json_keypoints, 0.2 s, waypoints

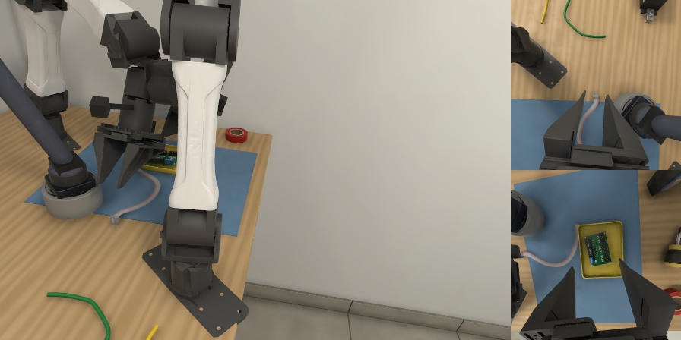R 229 13 103, -26 25 -94, 74 68 -2, 75. L 33 -110 102, -42 -25 -87, -50 87 -1, 34. Camera -154 -595 450, 63 56 -54, 70 -70 10
{"right": {"points": [259.6, -16.3, 215.6, 194.1, -19.1, 104.5, 263.9, 45.3, 102.3]}, "left": {"points": [83.2, -79.5, 207.1, 19.7, -86.4, 102.0, 46.7, -133.1, 102.6]}}

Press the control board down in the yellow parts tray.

{"done": true}
